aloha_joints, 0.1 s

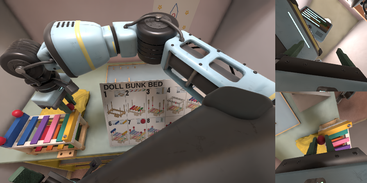R joints 120 0 -96 77 -81 86 -158, 482 70 195, 0 0 -100, -82 57 0, 26. L joints 1 6 -28 125 164 -72 26, 225 92 306, 0 -20 98, 77 63 13, 110. Torso joints 443. Base. Head -30 50. Camera 160 -39 551, 56 -32 -76, -50 -87 0
[0.009, 0.104, -0.482, 2.190, 2.862, -1.256, 0.459, 1.00, 2.099, -0.005, -1.677, 1.347, -1.415, 1.502, -2.762, 0.24, 0.443, 0.000, 0.000, 0.000, -0.525, 0.871]

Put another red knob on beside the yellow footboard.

[0.009, 0.104, -0.482, 2.190, 2.862, -1.256, 0.459, 1.00, 2.095, -0.005, -1.681, 1.345, -1.419, 1.498, -2.764, 0.02, 0.443, 0.000, 0.000, 0.000, -0.525, 0.871]
